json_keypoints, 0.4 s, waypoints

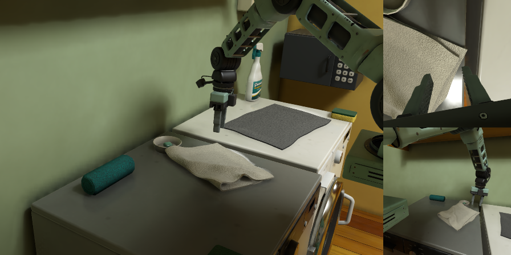R 752 -398 932, -2 8 -100, 18 -98 -8, 46. Camera 234 676 1400, 47 -80 -37, -85 -52 5
{"arm": {"points": [754.2, -407.9, 1052.0, 746.0, -366.0, 935.2, 757.7, -430.5, 929.7]}}

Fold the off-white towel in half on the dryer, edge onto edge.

{"arm": {"points": [755.3, -410.8, 990.0, 746.9, -368.5, 873.3, 759.5, -432.8, 867.6]}}
